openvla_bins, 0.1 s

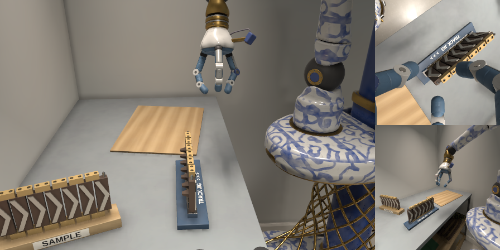R 76 -96 862, 0 100 -1, -86 -1 -50, 50, tips 0 -33 146, 28 16 147, -28 17 147. Base. Camera 1375, -1 -90 -43

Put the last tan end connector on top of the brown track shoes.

128 128 128 128 128 128 89 128 128 128 128 128 128 128 128 128 128 128 128
